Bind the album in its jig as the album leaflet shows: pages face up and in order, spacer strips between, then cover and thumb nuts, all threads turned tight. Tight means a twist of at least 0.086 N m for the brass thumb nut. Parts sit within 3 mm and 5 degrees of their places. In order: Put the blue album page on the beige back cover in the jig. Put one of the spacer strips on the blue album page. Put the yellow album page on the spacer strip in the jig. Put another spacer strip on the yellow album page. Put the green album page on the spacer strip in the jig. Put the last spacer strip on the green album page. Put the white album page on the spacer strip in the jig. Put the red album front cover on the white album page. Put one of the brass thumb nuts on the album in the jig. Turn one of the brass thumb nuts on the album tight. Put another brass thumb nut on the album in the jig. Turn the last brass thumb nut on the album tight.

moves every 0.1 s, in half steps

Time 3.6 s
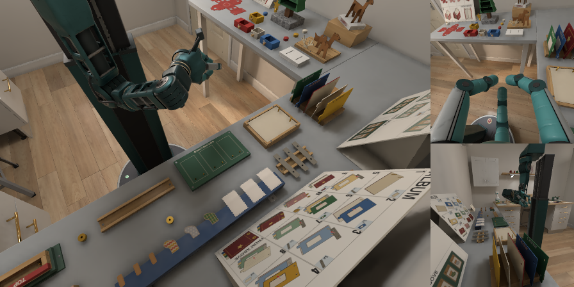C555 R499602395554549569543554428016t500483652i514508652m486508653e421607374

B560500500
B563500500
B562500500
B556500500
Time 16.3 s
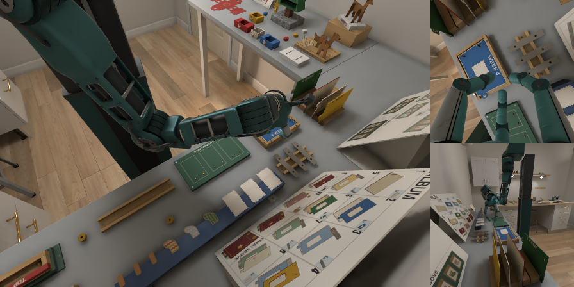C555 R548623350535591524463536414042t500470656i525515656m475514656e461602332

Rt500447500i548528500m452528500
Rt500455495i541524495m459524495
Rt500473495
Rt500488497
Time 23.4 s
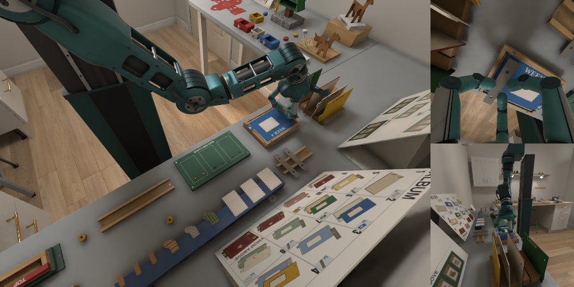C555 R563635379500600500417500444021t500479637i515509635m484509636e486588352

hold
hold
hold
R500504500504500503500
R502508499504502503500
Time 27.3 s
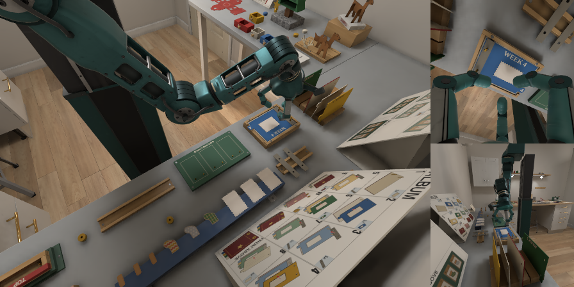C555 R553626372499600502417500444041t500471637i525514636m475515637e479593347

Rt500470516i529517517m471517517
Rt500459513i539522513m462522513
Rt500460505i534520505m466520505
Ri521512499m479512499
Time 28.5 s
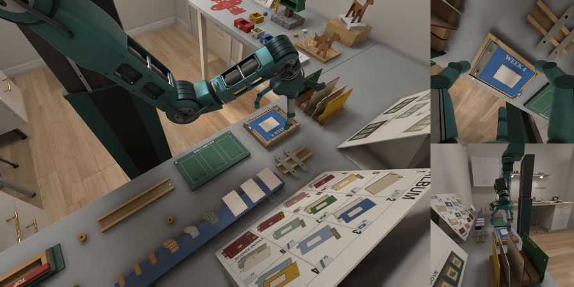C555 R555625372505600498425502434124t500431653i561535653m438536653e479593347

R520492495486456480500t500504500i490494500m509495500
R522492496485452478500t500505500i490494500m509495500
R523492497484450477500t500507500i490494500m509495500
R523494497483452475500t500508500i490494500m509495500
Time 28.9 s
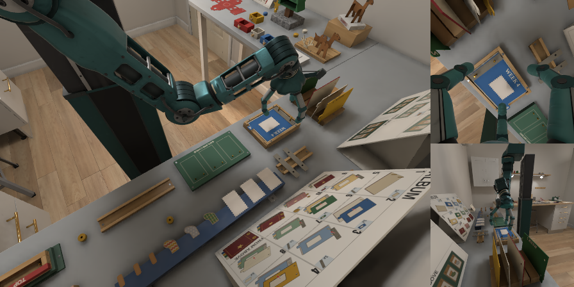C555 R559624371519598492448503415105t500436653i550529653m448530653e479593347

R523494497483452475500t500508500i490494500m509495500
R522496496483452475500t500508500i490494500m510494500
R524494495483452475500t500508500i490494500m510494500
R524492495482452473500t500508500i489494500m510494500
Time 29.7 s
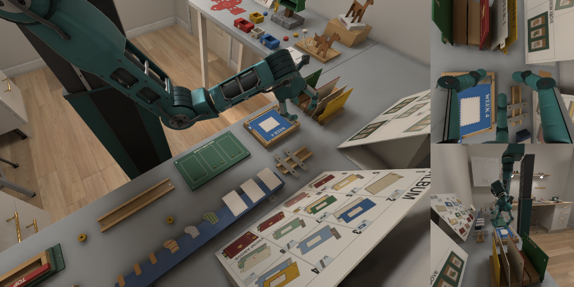C555 R571621370562579498516484403048t500461653i524514653m473515653e477595344

R522498496481454471500t500513499i494497499m512493499
R525496497482456469500t500513499i494497499m506496499
R527494496484458468500t500512500m505497500
R525496497484458468500t500502499i495497498m505497498
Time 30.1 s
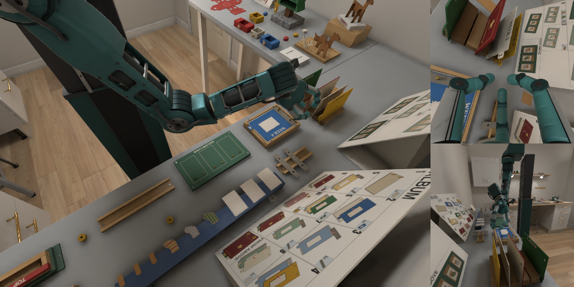C555 R576620369576564510540466415023t500477652i516509652m484509653e477595341

R522498496481458467500t500511495i482490491m518489490
R519502497481458467500t500504500i500500501m501500500
R517506498482458469500t500501502
R513508500480458469500t500499503
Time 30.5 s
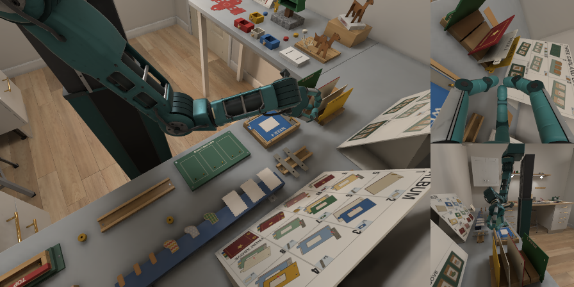C555 R580620369583550525552448432008t500484651i509505650m491505650e477595339

R513508500480460468500
R514508502479462466500
R514510502478464464500
R512510501480468468500
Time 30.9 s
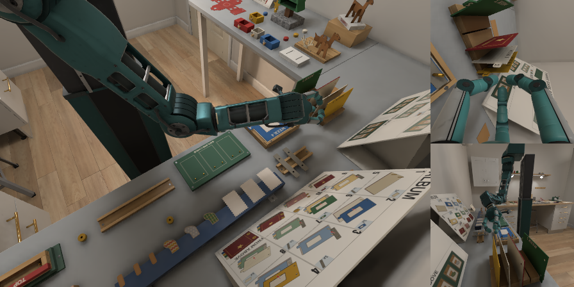C555 R584621370583533545551424460016t500483653i514508653m486508652e479594337

R509510500483476475500
R506508499487484482500
R502506499490490489500
R500502500496494496500
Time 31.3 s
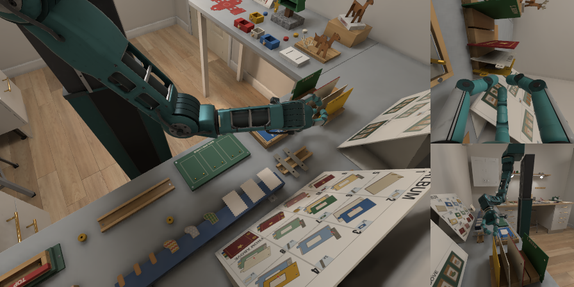C555 R585623370581526553544414475016t500483653i515508653m486508652e480593336

hold
hold
R508502507
R518504514
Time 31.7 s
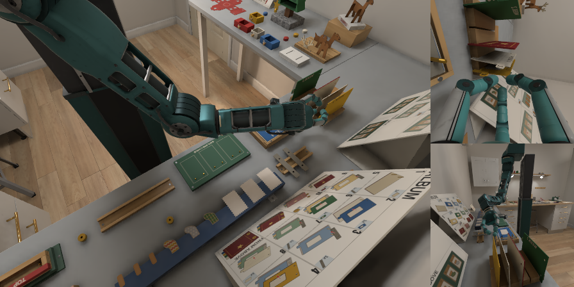C555 R586623370580526553544414476016t500483653i515508653m486508652e481593336

R527506518
R530508521
R529510522
R524508517
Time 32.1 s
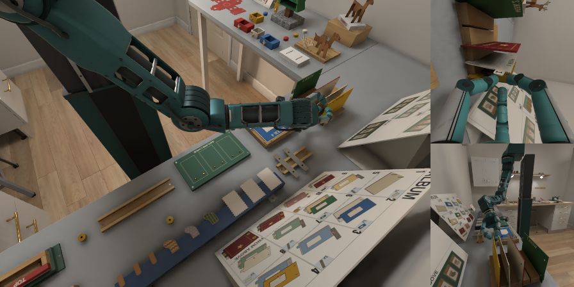C555 R592625374580526554544414476016t500483653i515508653m486508652e487588338

R520506513
R514504511
R508502507
hold
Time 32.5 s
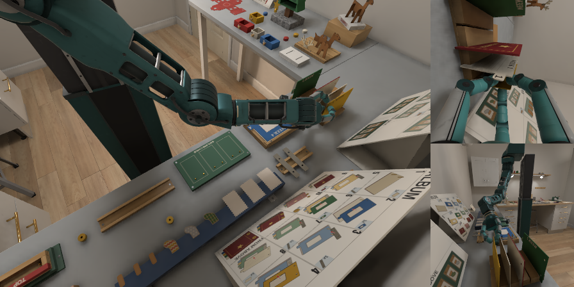C555 R595626377580526554544414476016t500483653i515508653m486508652e491585339

hold
hold
Rt500505500i495497500m504498500
hold
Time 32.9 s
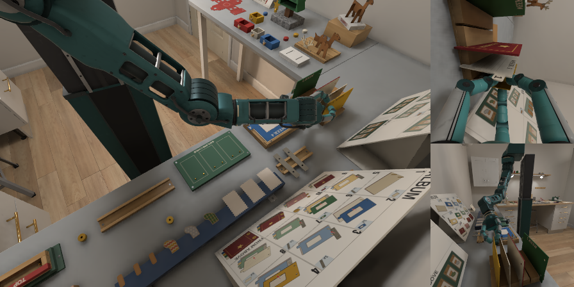C555 R595626377580526553544414476016t500483653i514508653m486508652e491585339

Rt500505500i495497500m504497500
Rt500505500i495497500m505497500
Rt500505500i495497500m505497500
Rt500506499i494497499m500500499
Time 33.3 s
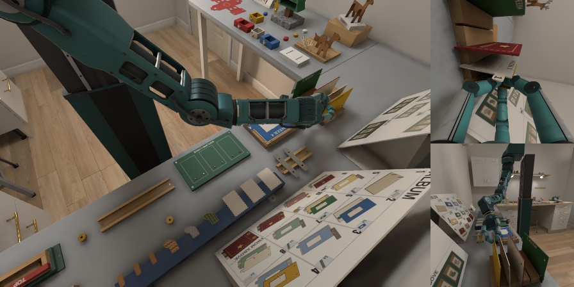C555 R595626377580526553544414476004t500490653i509505654m490506653e491585339

Rt500506496i490494494m510494494
Rt500517489i477487482m525485481
Rt500527480i466481467m536479468
Rt500528478i465480463m537479464
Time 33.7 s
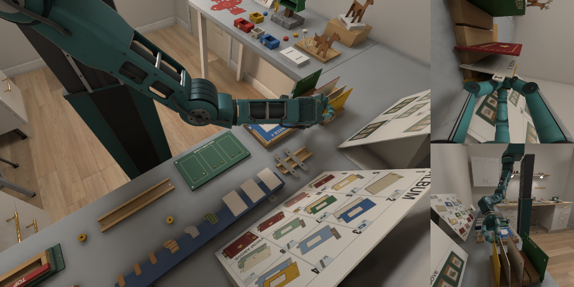C555 R595626377580526553544414476000t500494651i505503652m492505652e491585339

R496496497t500528479i465480465
R493488495
R487478491
R480466487m536479465
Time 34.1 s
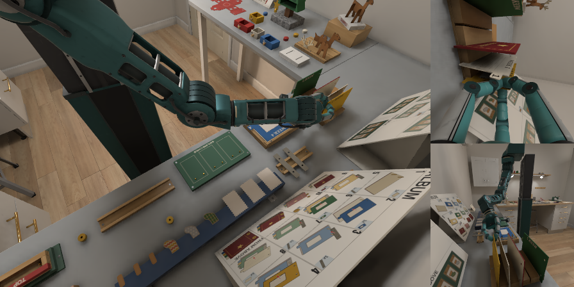C555 R594623376580526553544414476000t500494651i505503652m492505652e489587339

R476446483
R475418481
R471400477504500500500
R468394471509502500500
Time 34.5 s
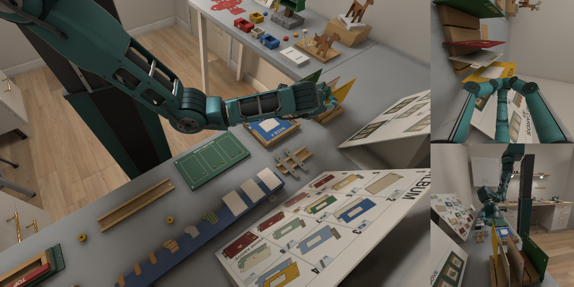C555 R588608372580526553545414475000t500494651i505503652m492505652e485590337

R460416464524504504500
R453452454544506512500
R445484456558506518500
R444500467562502523500
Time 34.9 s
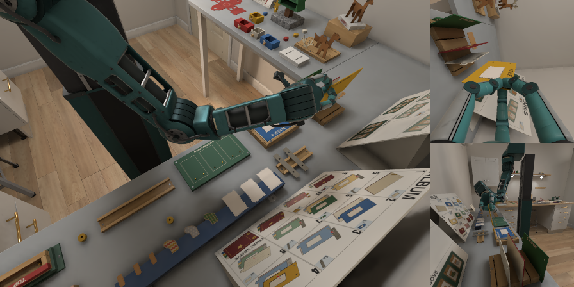C555 R578596363581518556549427452000t500494651i505503652m492505652e478594331

R446508480562498527500
R446514485560496531500
R445522487557496534500
R444532490554496538500
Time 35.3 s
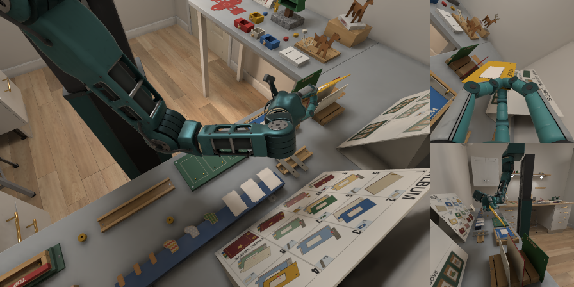C555 R567599360577510563562466429000t500494651i505503652m492505652e470598328

R444542490550496542500
R445552487544496548500
R445560487539496552500
R445566487535496557500
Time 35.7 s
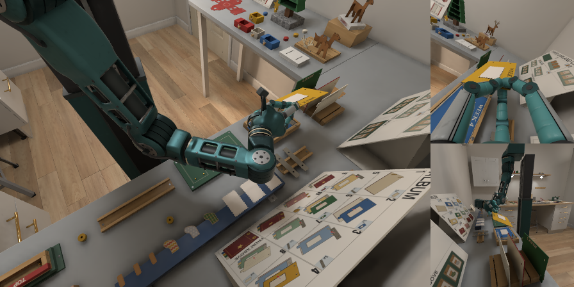C555 R555610358572514568567513427000t500494651i505503652m492505652e463601327

R447566488529496555500
R453562490525498550500
R464550491519500539500
R475534494513500527500
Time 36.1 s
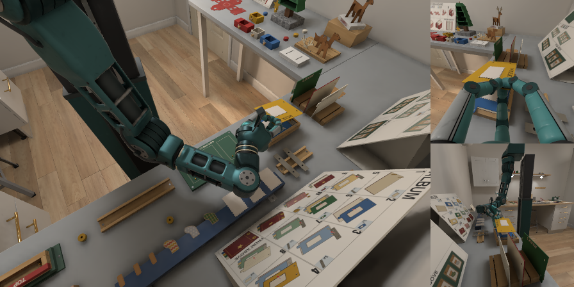C555 R545622356564525573557548434000t500494651i505503652m492505652e459602327

R487518495508500516500
R495508498
hold
hold
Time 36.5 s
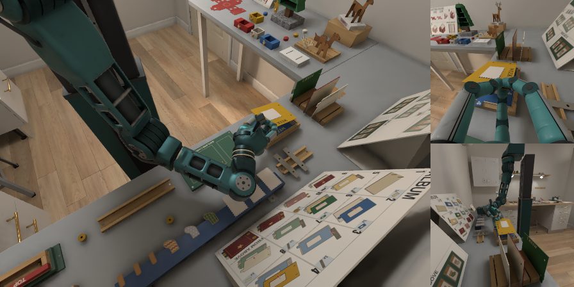C555 R543625355562526574553555436000t500494651i505503652m492505652e458603326

hold
R504504504498500501500
R508510507498502501500
R507516505
R503518501
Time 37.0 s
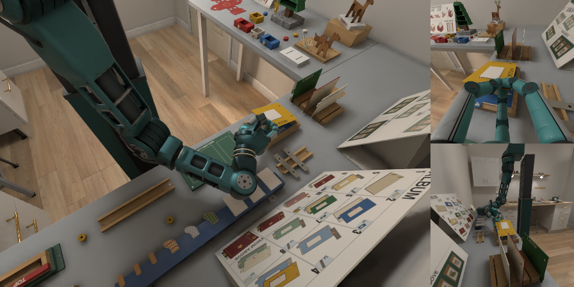C555 R544626356562527573553554435000t500494651i505503652m492505652e459602327

R500520500
R499520498
R499514498
hold
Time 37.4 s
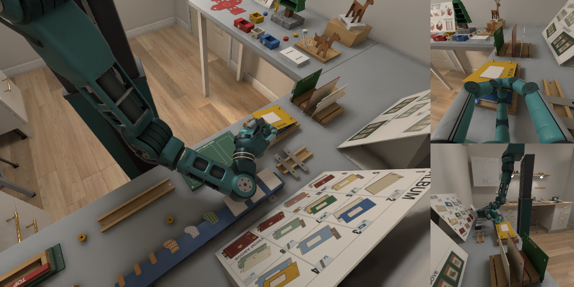C555 R544631356563527573553554435000t500494651i505503652m492505652e460602326

hold
hold
R500500500496500502500t500515491i480488485m521488485
R500502500496500504500t500501500i499500500m501500500
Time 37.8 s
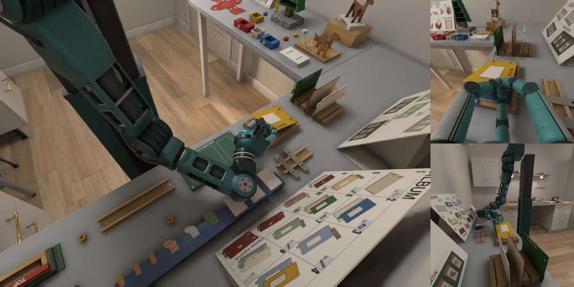C555 R544631356563528573552554434000t500494651i505503652m492505652e460602326

R500502500496500506500t500499500i501500500m499500500
R500502500496500506500t500499499i501501499m499500499
R500502500496500506500t500498499i501501499m500500499
R500504500496500506500t500498499i502501499m499500499
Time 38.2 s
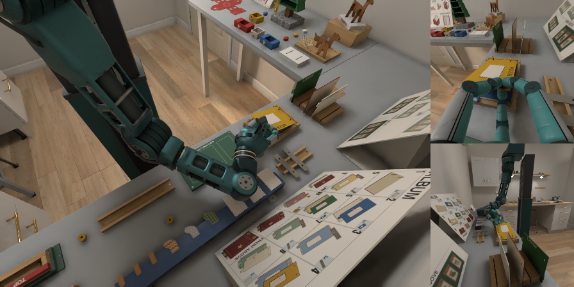C555 R544631356561533572550554433003t500491651i508504652m489506653e460602326

R500504500495500507500t500492500i508504500m494503499
R498502501493500508500t500492501i509505500m493504499
R494502496492500511500t500494502i507504501m495503500
R488500493493500512500i503502501m498501501
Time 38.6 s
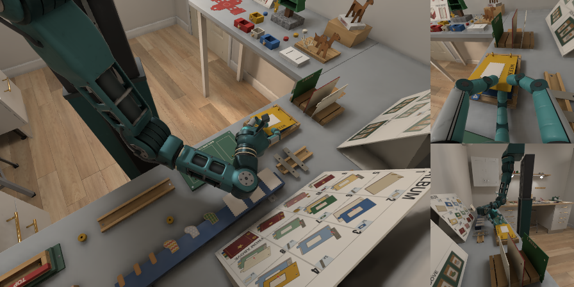C555 R544632356559540570547554430019t500483652i515509652m483510652e459602327

R480498486490500516500t500498501
R475494481488500517500t500499500
R473486477486502518500m501499500
R475476477486504522500
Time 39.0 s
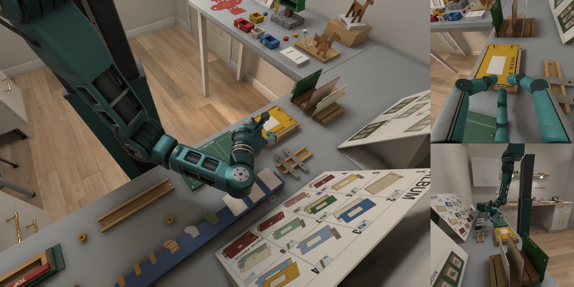C555 R538631351553554565539553425021t500482652i516509653m483510653e455604327

R487462478486508527500
R499452485486516531500
R515460495485526537500
R526476503484536539500
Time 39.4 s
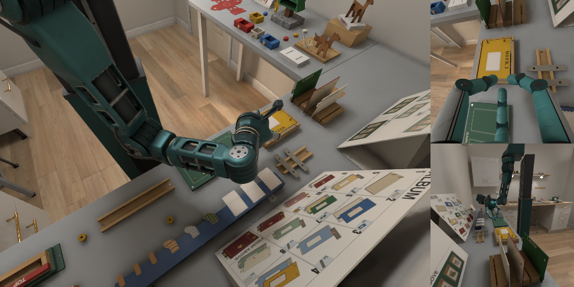C555 R539623348546572552514551415020t500482652i516509653m484509652e455604328

R533488508484542539500
R535494512484544539500
R532498511487542533500
R527500509490536525500
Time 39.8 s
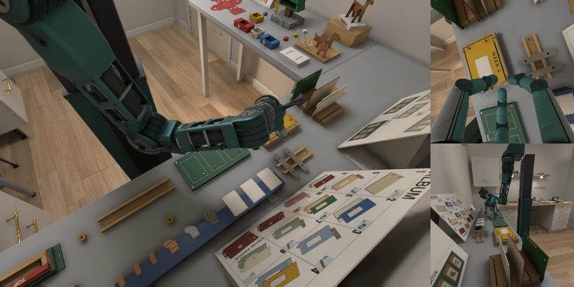C555 R545623350538586533480542412020t500482652i516509653m484509652e459603330

R519500506493528517500
R512498505495518509500
hold
R501500502500502500500
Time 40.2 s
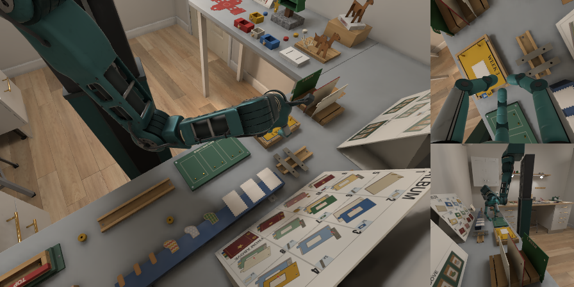C555 R548623351535591524464537414020t500482652i516509653m484509652e461602332

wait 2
Rt500499500
Rt500490503i508504503m492505503
Rt500470507i526515506m474515506
Rt500450504i545526503m455526503
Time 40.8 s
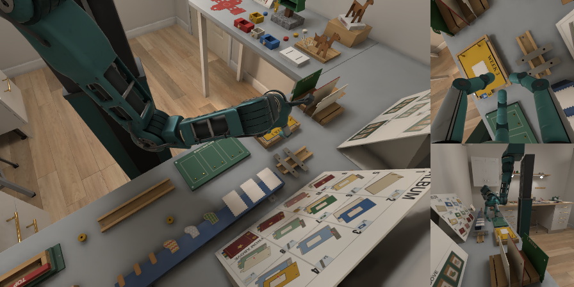C555 R548623351535590524464537414042t500470656i525515656m475515656e461602332

Rt500446497i547527497m453527497
Ri533519494m467519494
Rt500483495
hold
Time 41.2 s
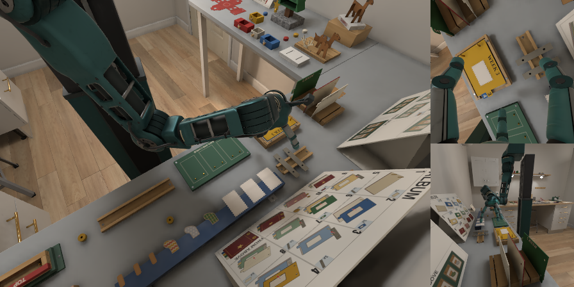C555 R548623351535590524464537414145t500418654i570540654m430540654e461602332

hold
R501500497498502501500t500506499i498499499m502499499
R501502497499502503500t500513499i493496499m507496499
R504502498499502503500i491495500m510494500
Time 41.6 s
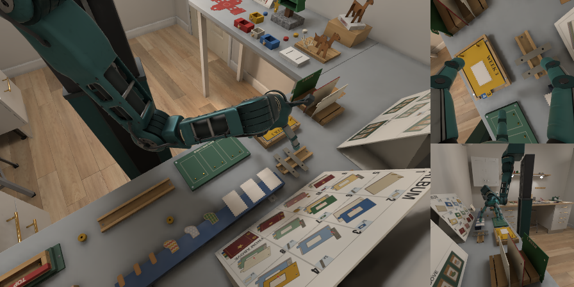C555 R548623350534591524463536414141t500422653i569540653m431540653e461602332

R507502496498504505500t500509500i490494500m510494500
R510500493498504505500t500506500i490494500m510494500
R511502490497506508500t500505500i490494500m510494500
R511504490497508508500t500505500i490494500m510494500
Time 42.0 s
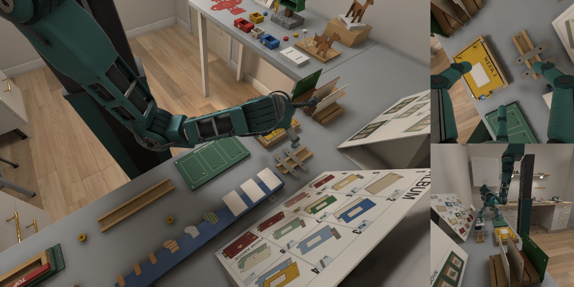C555 R549623349531593521459533415115t500433652i556533653m444532653e464601332

R513504491496508511500t500506500i490494500m510494500
R516504488496510511500t500507500i490494500m510494500
R520506486495512512500t500508500i490494500m510494500
R520506486495514513500t500508500i490494498m510494497
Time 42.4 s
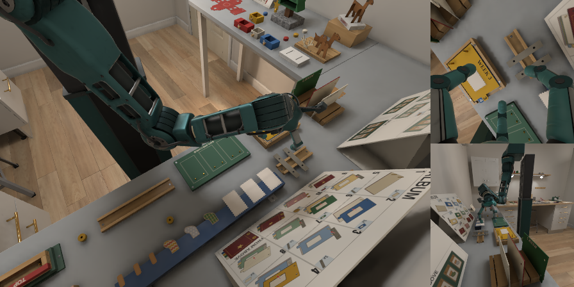C555 R552624347526595518452529417094t500440652i546527653m454526653e469599331

R521506483494514514500t500508500i490494493m510494493
R521508483494516514500t500508500i490494489m510494489
R521512483494516514500t500510499i489494486m511494487
R521514483494518514500t500512494i490494491m510494491
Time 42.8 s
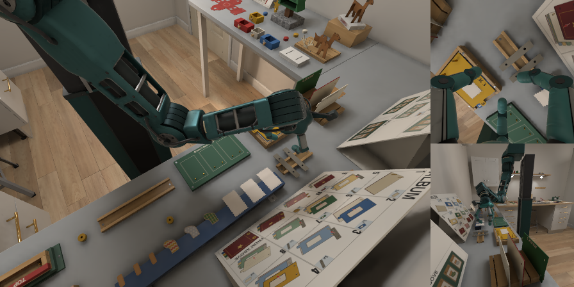C555 R556627343516598511439518423062t500452652i530518642m470517641e475596331

R522514482494518514500t500512490i491495495m509495495
R522518485495518512500t500511486i498499498m502499498
R520520486495518512500t500512490i496498499m503498499
R516522488494516510500t500509494m502499500
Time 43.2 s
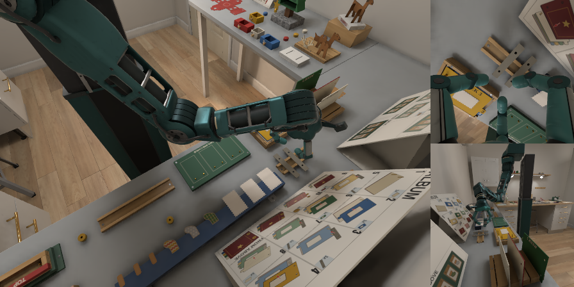C555 R561631339507600505428509431040t500468638i524514636m477513636e481593331

R513524487495514509500t500507498
R513524489495514507500t500496503i497498499m503498499
R511524490496512504500t500502499i489494493m511494493
R509520491497510504500t500498499i500500501m500500501
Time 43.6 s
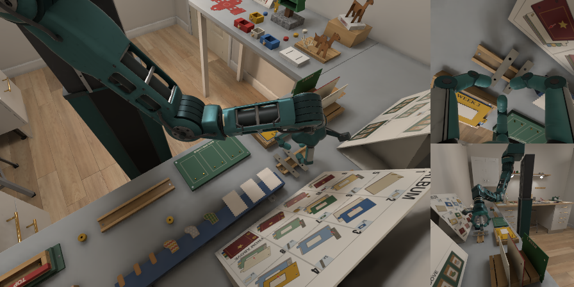C555 R563635337502600502422503438033t500471638i520512636m480512636e484591332

R507518492497508504500t500504498i502501501m498501501
R506514495496506502500t500503500i506503503m495503503
R504512498498506501500
R501508497
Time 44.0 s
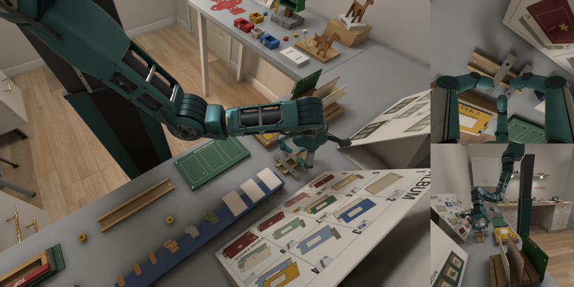C555 R565639335500600500418500443031t500475637i520512636m480512636e485590332

R501506497
hold
hold
hold
R500506500500502500500
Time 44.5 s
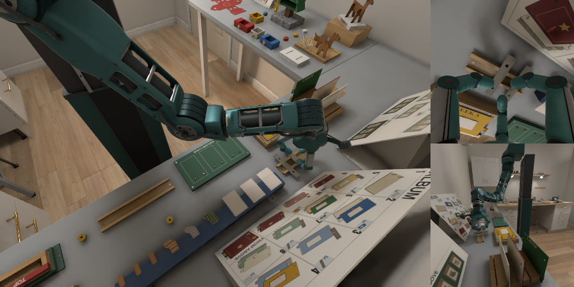C555 R565640335500600500418500443031t500476637i521512636m480512636e485590332

R503514501
R501522502
R502522499
R500522500
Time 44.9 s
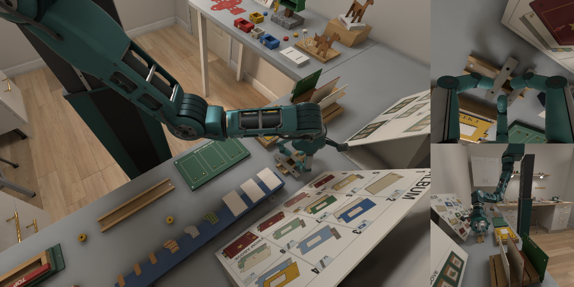C555 R565643335500600500417500444031t500476637i521512636m480512636e485590332

R500516500
R500510500
hold
hold
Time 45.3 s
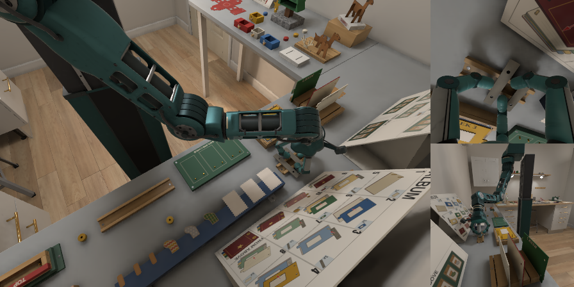C555 R565646335500600500417500444031t500476637i521512636m480512636e485590332

hold
Rt500501500i499500501
R498502501
hold
R500504500
hold
